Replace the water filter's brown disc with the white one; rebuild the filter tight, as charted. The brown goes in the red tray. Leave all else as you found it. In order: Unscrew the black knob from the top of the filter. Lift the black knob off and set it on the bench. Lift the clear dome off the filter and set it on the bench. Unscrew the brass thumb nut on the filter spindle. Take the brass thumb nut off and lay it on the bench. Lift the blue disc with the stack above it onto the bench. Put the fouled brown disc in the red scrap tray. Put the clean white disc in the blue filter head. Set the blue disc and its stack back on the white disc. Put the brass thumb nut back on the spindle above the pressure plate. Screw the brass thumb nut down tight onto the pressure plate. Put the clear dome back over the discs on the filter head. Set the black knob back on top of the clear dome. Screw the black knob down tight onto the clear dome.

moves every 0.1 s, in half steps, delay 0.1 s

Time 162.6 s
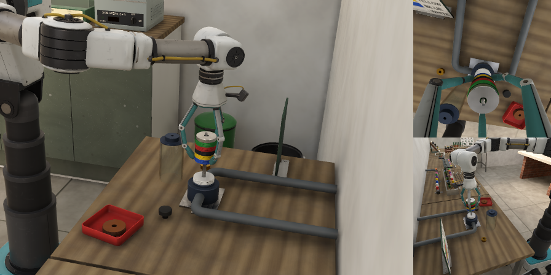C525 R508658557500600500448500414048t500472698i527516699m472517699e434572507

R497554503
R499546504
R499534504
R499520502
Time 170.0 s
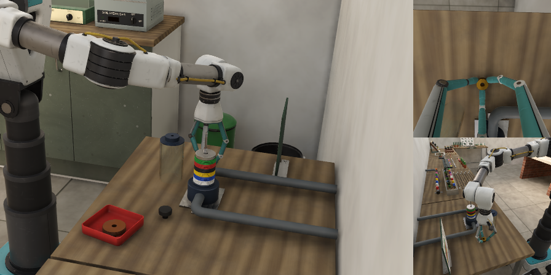C525 R509683600500600500576500435024t500483699i516509699m484510700e450588537

R499460502
R497444503
R497412501500498500500
R498382499e503434486
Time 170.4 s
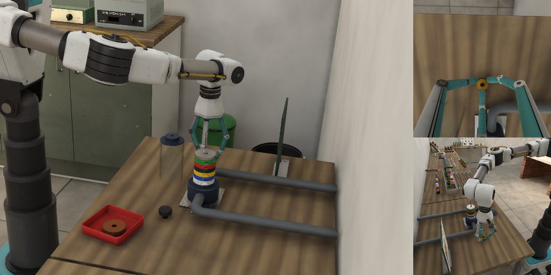C525 R509677600500600500576500435024t500483699i516509699m484510700e450584536

R498358493500494500500t500513496i483490493m517489493
R496350486499492502500t500515495i481489492m520488492
R496348475499486502500t500516494i479487491m522487491
R497350465499478502500t500517494i478487491m523486490
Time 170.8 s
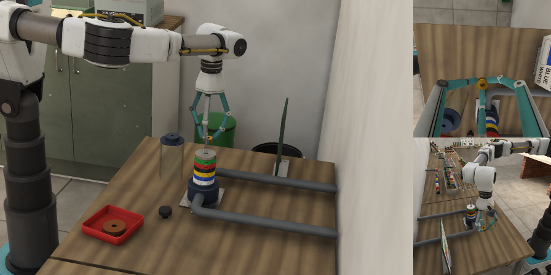C525 R509655599500600500578500437023t500483699i516509699m484510700e450571532

R497360442500468500500
R495376422500454500500
R495410392500440500500
R493442373499428502500
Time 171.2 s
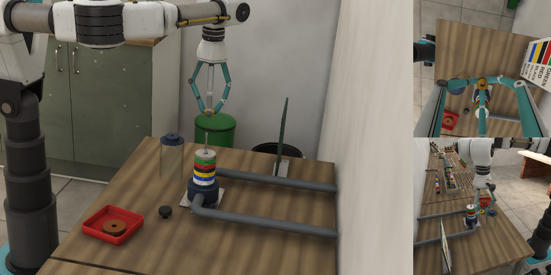C525 R508631586500600500591500458023t500483699i516509699m484510699e445561523

R492474358499422502500
R492494358500420500500
R492514381500432500500
R494526413498450499500
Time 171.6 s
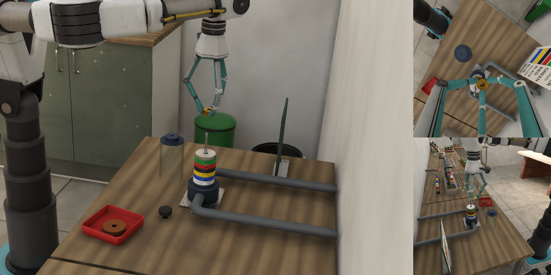C525 R507628566500600501600500495023t500483699i516509699m484510699e436562510

R497524453497470501500
R498514480
hold
hold
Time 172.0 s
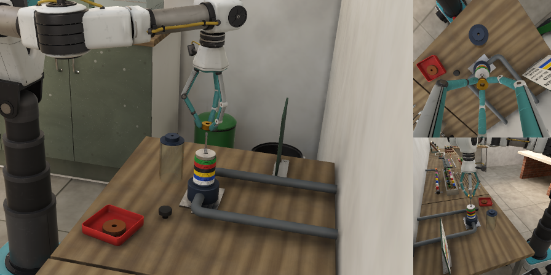C525 R507632557499600500599501513023t500483699i516509699m484510699e434563507

hold
R497510503
R497522503
R497538503
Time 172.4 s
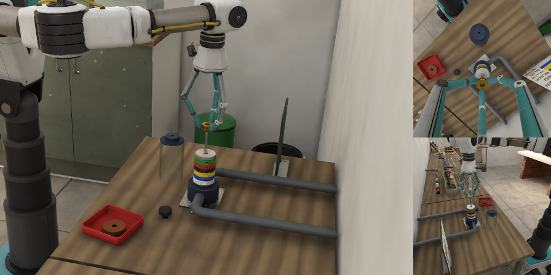C525 R507633557499600500599501513023t500483699i516509699m484510699e434564507

R497548503
R497556503
R497558501
R499548502501500498500
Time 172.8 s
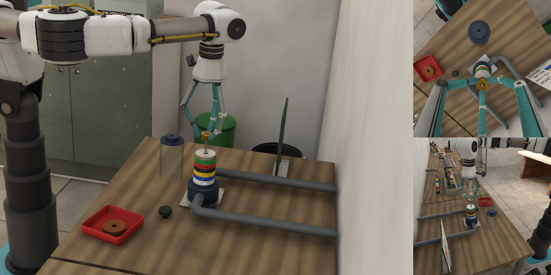C525 R507641557499600500599501513023t500483699i516509699m484510699e434568507

R497538501t500513496i481488492m520488492
R499520504t500510497i484490494m517490493
hold
Rt500511497
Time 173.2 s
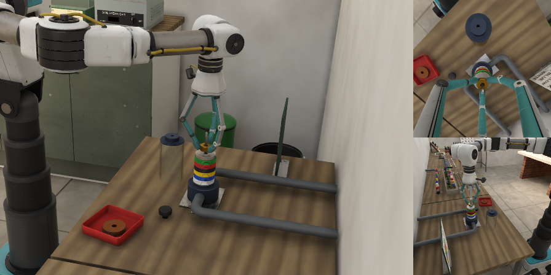C525 R507647557500600500599500513023t500483699i516509699m484510699e433571506

R497498503i484491494m516490494
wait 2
R499498504500548500500e500496500
R499498502500596500500
R501498503500634500500
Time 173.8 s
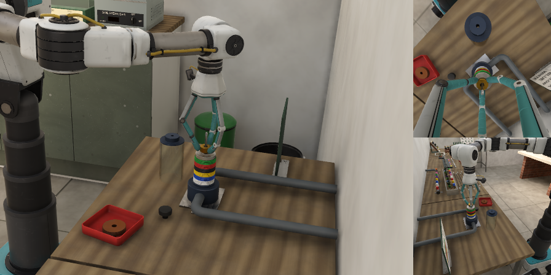C525 R507647557500600500600500492024t500482699i516509699m484510699e433570506

R499498502500646500500
R499498502500650500500t500511497i485492494m515490494
R499498502500652500500
R499498502500652500500
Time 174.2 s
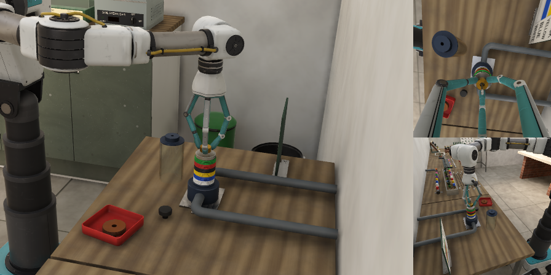C525 R507647557500600500569500428024t500482699i516509699m484510699e434570506

R499498504500652500500e500496500
R499498504500652500500
R499498504500652500500
R499498504500652500500
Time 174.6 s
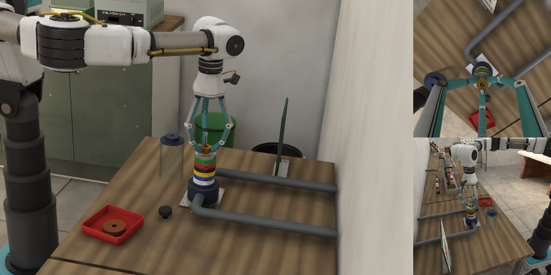C525 R507648557500600500490500400024t500482699i516509699m484510699e434570506

R497498501500652500500
R497498503500652500500
R497498503500652500500i484493494m513489494
R499498504500652500500e500494500
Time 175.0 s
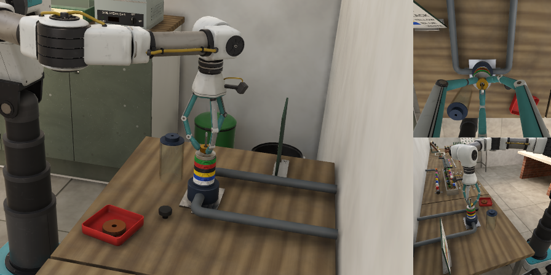C525 R507648557500600501413500451024t500482699i517508699m484510699e433570506

R499498504500652500500
R499498504500652500500i483493494m514489494
R499498504500652500500i484493495m514490495
R499498504500652500500t500513496i482492494m516489494
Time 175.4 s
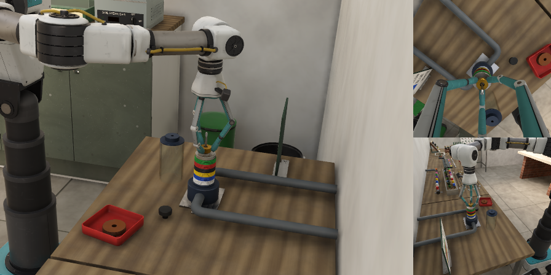C525 R507648557501600500403500524024t500482699i516509699m484509699e433569506

R499498504499652502500t500514496i480491493m518487493
R499498504499652502500t500513497i482492494m516488494
R499498504500652500500t500514496i480491493m518487493
R499498504500652500500t500516495i478490492m520487492e500494500
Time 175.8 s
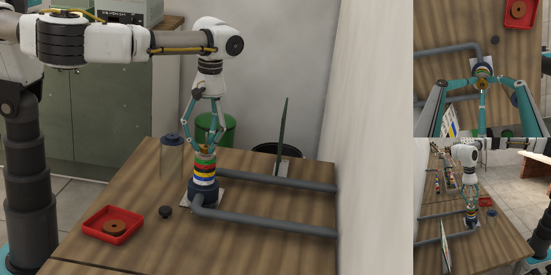C525 R507648557500600500455500589023t500482699i516509699m484509699e434569507

R499498504500652500500
R499498504500652500500
R499498504500646500500t500511497i485493495m514490495
R499498504500606500500t500512496i484493494
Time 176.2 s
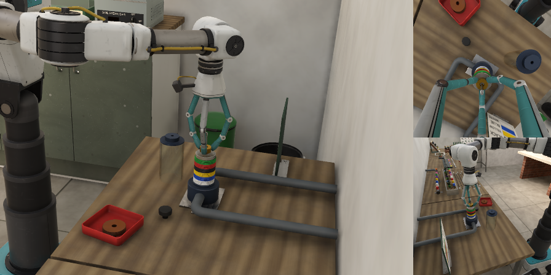C525 R507648557500600500548500588023t500482699i516509699m484509699e434567507

Rt500511497i485493495
hold
hold
hold
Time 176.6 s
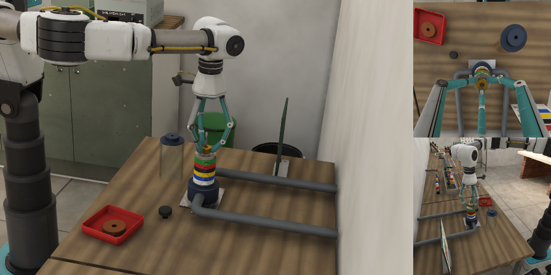C525 R507648557500600500568500573024t500482699i516509699m483509699e434567507

hold
R499498502500496500500t500506499i493496498m507495498
R499498502500484500500t500501500i500500501m500500501
R499498502500444500500t500499500i501501500m499501500
R499500502500400500500t500499500i501501500m499501500
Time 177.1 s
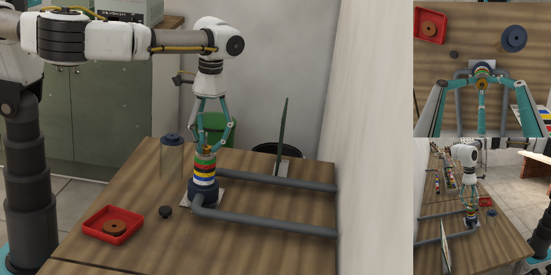C525 R507648557500600500561500579027t500480700i517510700m482509700e434567507

R499500502500368500500t500498499i502501499m499501499
R499498502500354500500t500498500i502501500m498502500
R499496504501348498500t500497500i503501500
R497496503501346498500e499502497
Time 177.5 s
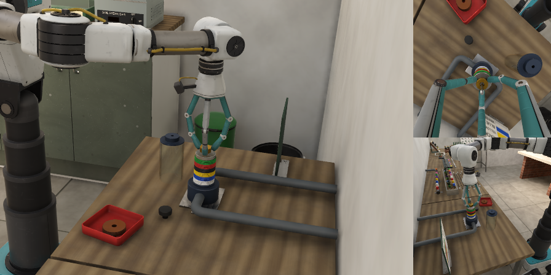C525 R507648557500600500477500597033t500477700i519511699m480511700e434569507

R497498503500346500500m499501500
R497498501498346499500
R499498504500346500500
R499498504500346500500
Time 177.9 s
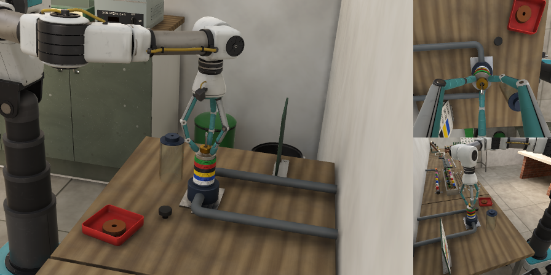C525 R507648557500600500416500554034t500476700i520512699m479512700e434569507

R497498501500348500500
R497498501500348500500
R497496501501346498500
R499496502501346498500e497498497
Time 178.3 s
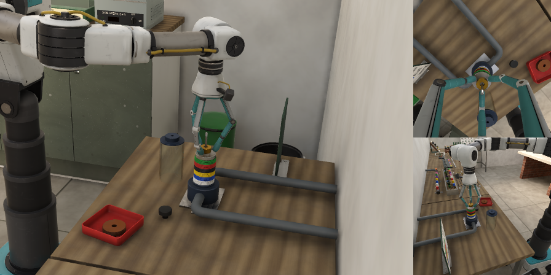C525 R507648557500600500408500461034t500476700i520512699m479512700e434570506

R499496502501346498500
R499496504500346500500
R499498504498346499500
R499498504500346500500
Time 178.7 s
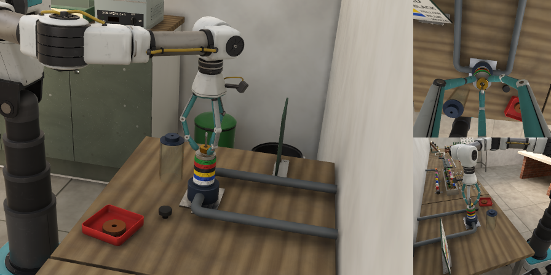C525 R507648557500600500471500404034t500476700i520512699m479512700e434569506

R499498502500348500500
R499496502500348500500
R499498502500348500500
R497498503500346500500
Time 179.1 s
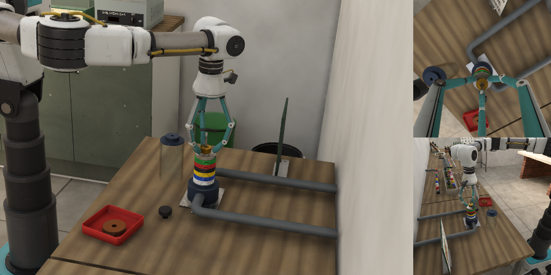C525 R507648557500600500544500410034t500476700i520512699m479512700e434570507

R497498503500346500500
R497498503500346500500
R499498502500346500500e500498500
R499498502500354500500
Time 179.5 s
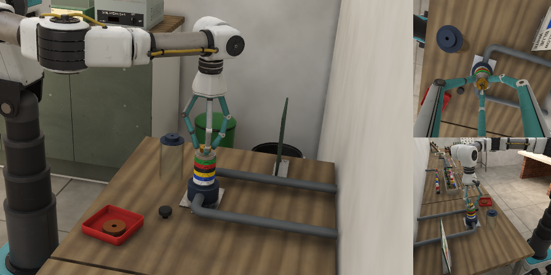C525 R507648557500600500597500476034t500476700i520512699m479512700e434571507

R499496502500394500500
hold
hold
hold
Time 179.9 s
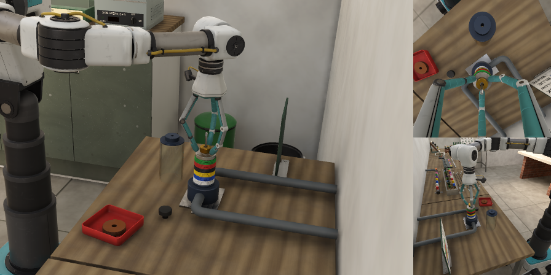C525 R507648557500600500597500522034t500476700i520512699m479512700e434570507

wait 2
R499498504500502500500t500506500i496498500m505498500
R499498504500504500500
R499498504500506500500t500506500i496498500m505498500
R499498504500514500500t500501499i496498500m501499499
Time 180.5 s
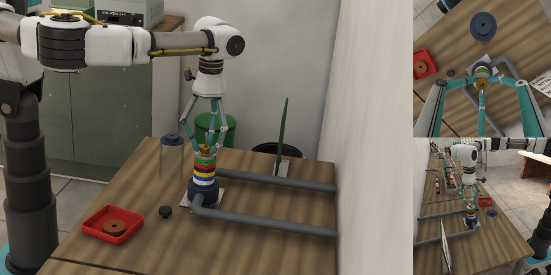C525 R507648557500600500598500521027t500480700i517510699m483510700e434570507

R499498504500554500500t500503499i499499500m502498499
R499498504500598500500t500509497i492495497m509494497
R497498503498632499500t500515495i485492494m517490494
R497498503498646499500t500517495i482491493m519488493
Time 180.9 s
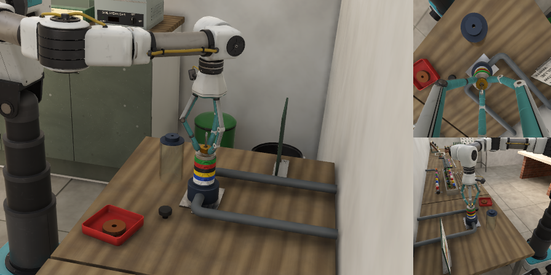C525 R507648557500600500598501478025t500481699i516509699m484510699e434571507

R499498504500652500500
R499498502500654500500t500512497i486492495m515489495
R499498502500654500500e500496500
R499498502500654500500
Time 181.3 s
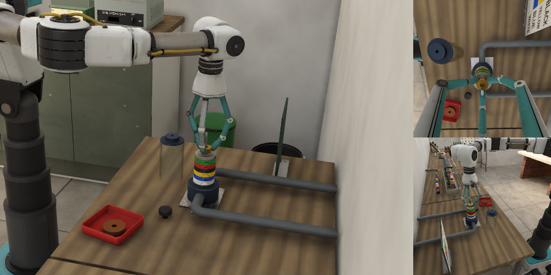C525 R507648557500600500547501412024t500482699i516509699m484510700e434571507

R499498504500654500500m514489494
R499498502500654500500
R497498503498654499500
R497498503498654499500
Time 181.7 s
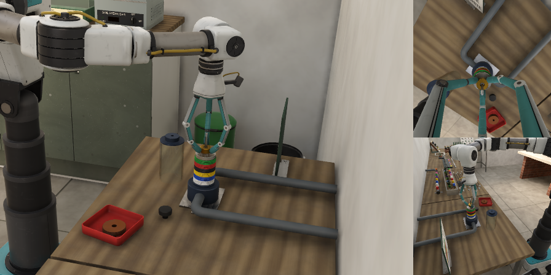C525 R507648557500600501462500407024t500482699i516509699m484510699e434570507

R497498503498654499500
R499498504500654500500e500496500
R499498504500654500500i484493495
R499498504500654500500
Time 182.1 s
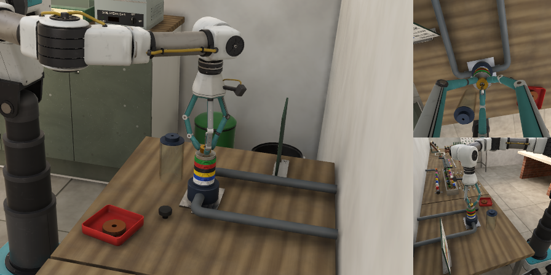C525 R507648557500600500409500459024t500482699i516509699m485510699e434569506

R499498504500654500500
R497498503500654500500t500513496i483492494m514488494
R497498503500654500500t500514495i481491493m516487493
R499498504500654500500t500516495i479490492m518486492
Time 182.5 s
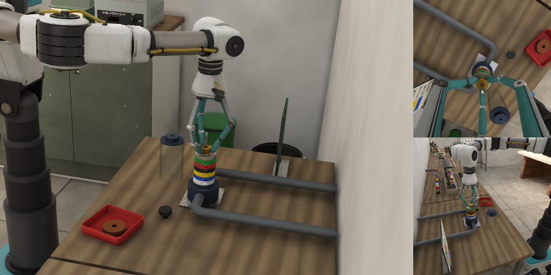C525 R507648557500600500415500553024t500482699i516509699m484510699e433569506

R499498504500654500500t500517494i478490491m520486491e500496500
R499498504500654500500m520486492
R499496504500654500500
R499496504500652500500t500512497i485493495m514490495
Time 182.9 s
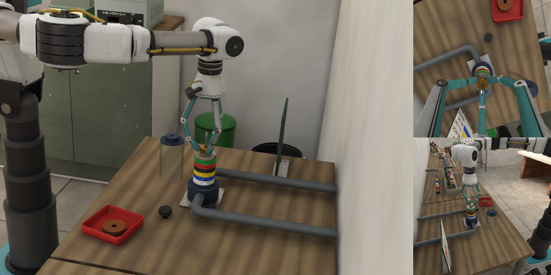C525 R507648556500600500486500599023t500482699i515509699m484509699e434568506

R499496504500652500500
R499498504500646500500
R499498504500606500500i486493495
R499498504500560500500
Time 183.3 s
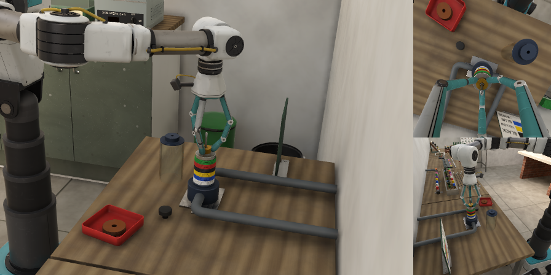C525 R507648557500600500561500579024t500482699i516509699m484509699e434568507

hold
hold
hold
hold
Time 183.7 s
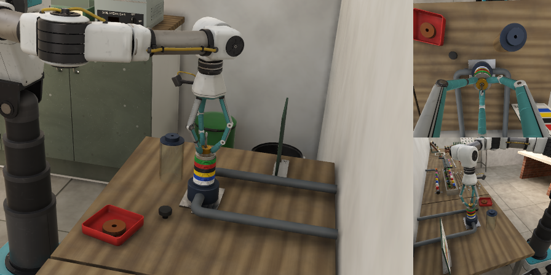C525 R507648557500600500569500572024t500482699i516509699m484509699e434568507

R499498502500494500500t500506499i493496498m507495498
R499498502500484500500t500501500i500500501m500500501
R499498502500444500500t500499500i501501500m499501500e500496500
R499498502500400500500t500499500i501501500m499501500
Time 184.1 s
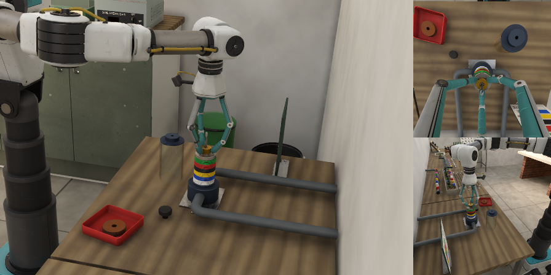C525 R507648557500600500556500583027t500480700i517511700m482510700e434568507

R499498502500366500500t500498499i502501499m499501499
R499496504500352500500t500497500i503501500m498502500
R499496502500348500500t500497500m497502500
R499498502500346500500
